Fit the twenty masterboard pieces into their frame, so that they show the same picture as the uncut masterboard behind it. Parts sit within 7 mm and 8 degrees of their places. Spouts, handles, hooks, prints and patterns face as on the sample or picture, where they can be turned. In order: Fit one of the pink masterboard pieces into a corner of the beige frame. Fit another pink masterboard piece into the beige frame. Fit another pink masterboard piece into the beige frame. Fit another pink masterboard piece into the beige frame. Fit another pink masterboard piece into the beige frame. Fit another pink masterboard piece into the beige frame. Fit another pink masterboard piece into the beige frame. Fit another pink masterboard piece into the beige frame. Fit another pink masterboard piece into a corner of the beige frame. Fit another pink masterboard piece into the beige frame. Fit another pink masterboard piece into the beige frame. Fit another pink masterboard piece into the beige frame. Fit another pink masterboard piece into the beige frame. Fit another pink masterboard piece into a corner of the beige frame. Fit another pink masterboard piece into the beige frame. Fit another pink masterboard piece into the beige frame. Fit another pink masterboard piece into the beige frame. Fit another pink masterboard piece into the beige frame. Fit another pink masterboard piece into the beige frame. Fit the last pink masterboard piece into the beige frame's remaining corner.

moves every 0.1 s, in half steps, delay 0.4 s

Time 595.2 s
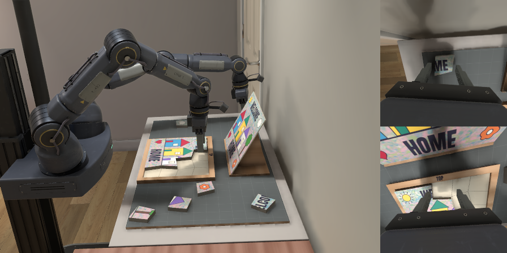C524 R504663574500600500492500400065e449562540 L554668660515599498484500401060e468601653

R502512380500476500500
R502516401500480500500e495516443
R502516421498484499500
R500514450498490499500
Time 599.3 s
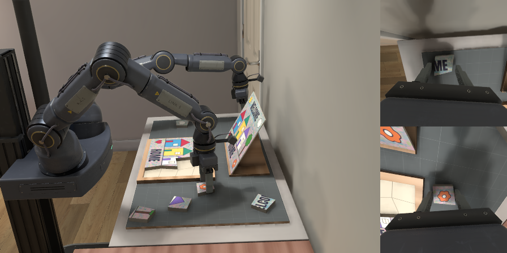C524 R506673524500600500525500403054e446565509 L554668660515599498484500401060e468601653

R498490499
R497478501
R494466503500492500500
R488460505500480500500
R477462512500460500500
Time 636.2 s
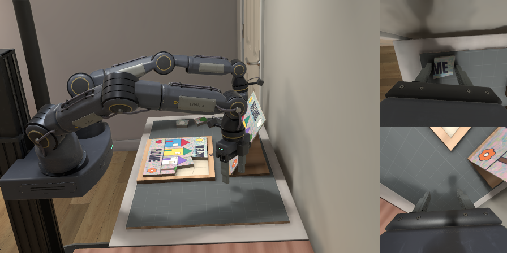C524 R527660515500600500568500573067e452582498 L555673660516599497484500401060e468602653

hold
hold
L496498500500500500497
hold
L497498501500500500497
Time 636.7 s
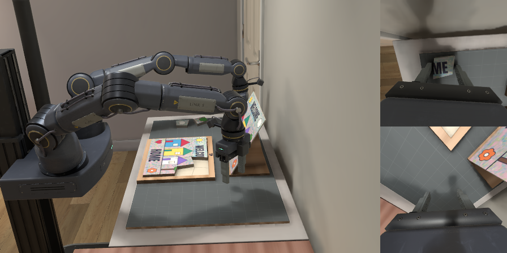C524 R527660515500600500568500573067e452582498 L555673660515599498484500401058e468602653

hold
L496500500500500500497
hold
hold
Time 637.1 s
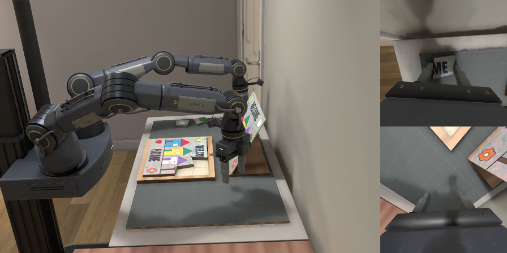C524 R527660515500600500568500573067e452582498 L555673660515599498484500401051e468602653

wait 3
L496488500
L496478500
L487464499
L471460495
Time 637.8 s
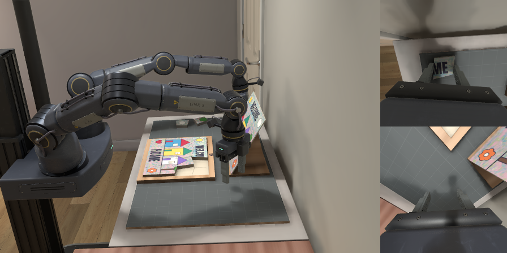C524 R527660515500600500568500573067e452582498 L555673660515599498484500401050e468602653

L451466489
L435474485
L425482479
L410492464500502500500
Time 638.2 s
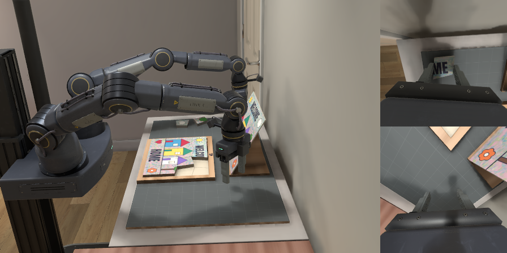C524 R527660515500600500568500573067e452582498 L553667660515599498484500401050e467598653

L398498448
L398498432
L405500415
L421500399
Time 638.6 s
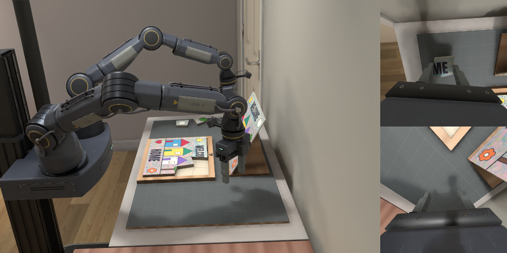C524 R527660515500600500568500573067e452582498 L539663656516599498484500401050e458577656

L439500391499502502500
L455500383
R497498501 L466500376
L477500377
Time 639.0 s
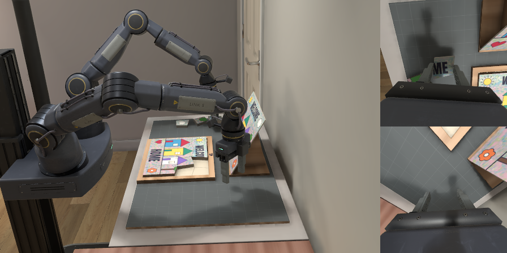C524 R527659515500600500568500573067e452582498 L518663639516599498483500401050e446560652

L482500371
L486498373
L487498374500502500500
L486502378
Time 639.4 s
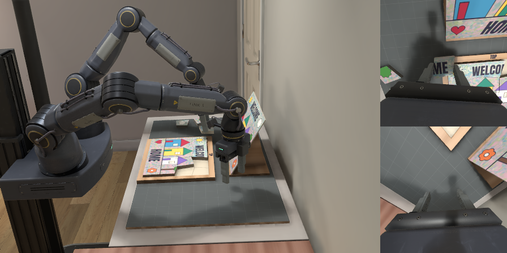C524 R527660515500600500568500573067e452582498 L509663613516599497482500402050e443555640

L483506383
L481508398
L481510423
L487508454
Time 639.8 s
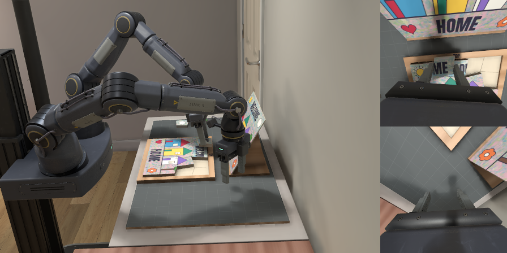C524 R527660515500600500568500573067e452582498 L507663585516599498481501402050e444557622

L493506480
L496502495
L496500500498502499500
L497498501
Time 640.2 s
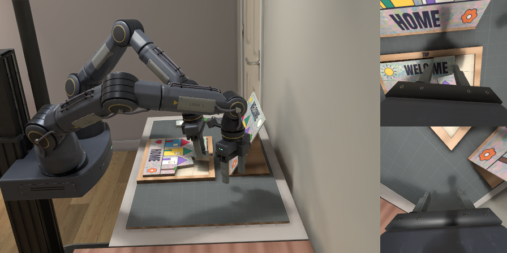C524 R527660515500600500568500573067e452582498 L503665565515599498481501402050e443562608

hold
hold
hold
L500498504
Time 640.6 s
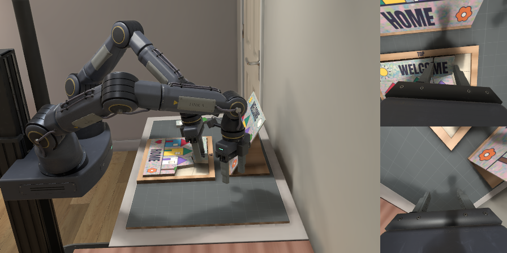C524 R527660515500600500568500573067e452582498 L502666563516599497481500402050e443563606

L500500504
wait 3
L497502505
L495506504501498503500
L495508504
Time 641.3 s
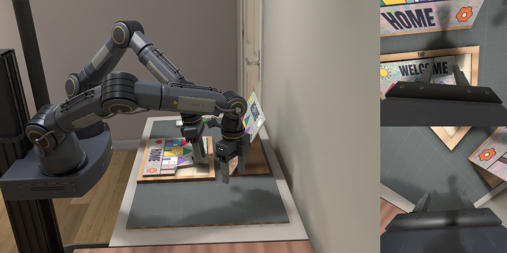C524 R527660515500600500568500573067e452582498 L503666564516599497481500402050e443563607

L496508503500500500500
L497504505
L494500506
L494500506
hold
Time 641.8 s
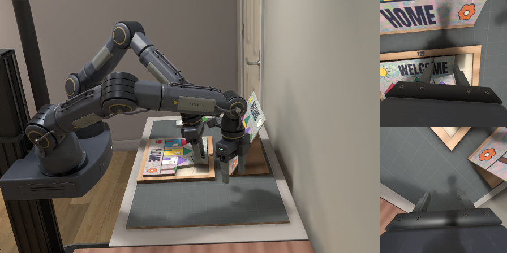C524 R527660515500600500568500573067e452582498 L502667564514599498482500402050e444564606

L499502502
L499504502
hold
L497500501500500500508
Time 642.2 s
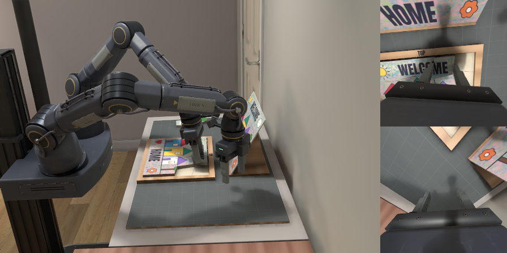C524 R527660515500600500568500573067e452582498 L501668565515599497481500402050e444563607

L497500501
hold
hold
hold
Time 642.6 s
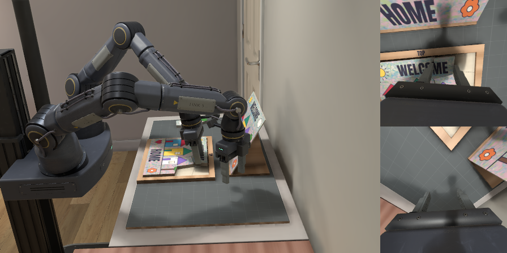C524 R527660515500600500568500573067e452582498 L502669565515599497481500402050e444564606

hold
hold
hold
L498492503
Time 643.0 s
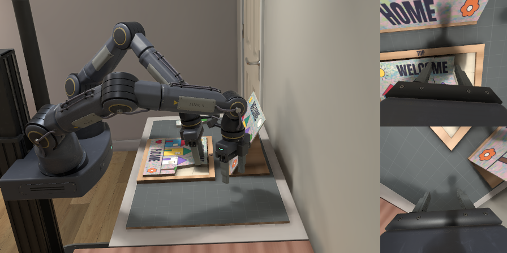C524 R527660515500600500568500573067e452582498 L501669565515599498481500402058e444564606

L498484508500502500506
L498476524500508500500
L500472546499514502500
L501476581500524504500
L502486608502534505500
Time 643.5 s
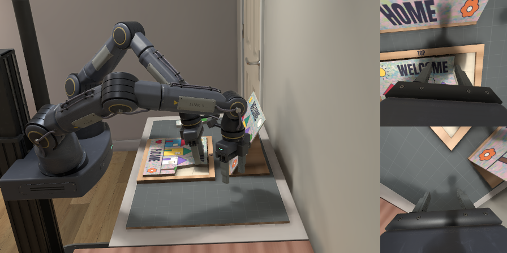C524 R527660515500600500568500573067e452582498 L502668565515599498481500402058e444564606

L501494626502540505500
L500498628502540505500
L503498627503540504500
L502498632504542505500
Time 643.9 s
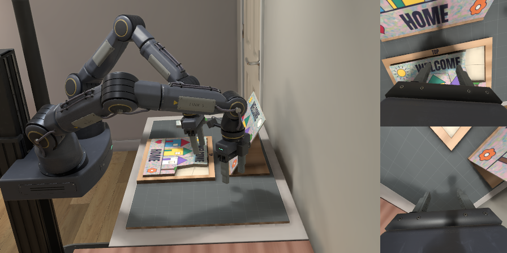C524 R527660515500600500568500573067e452582498 L502664578512599496467500406064e444559616

L500498628504542505500
L501498631504542505500
L501500633505542503500
L503502627505542503500
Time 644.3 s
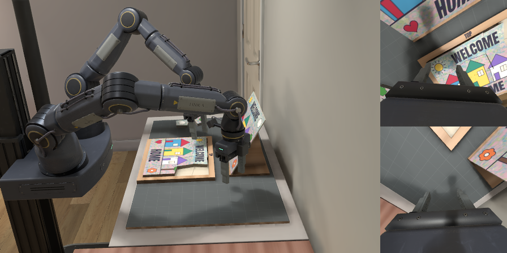C524 R527660515500600500568500573067e452582498 L503663606507600494440500420064e445556638

L503506627505542503500
L501510626505540503500
L500516607505534503500
L499518580504526500500
